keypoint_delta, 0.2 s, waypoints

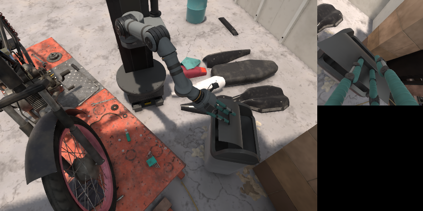R 321 775 464, 80 58 -16, 57 -81 -11, 40. Base. Camera 1143, -3 82 57, 100 4 0

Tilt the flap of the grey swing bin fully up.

R501499500501499500500498500 B500500500
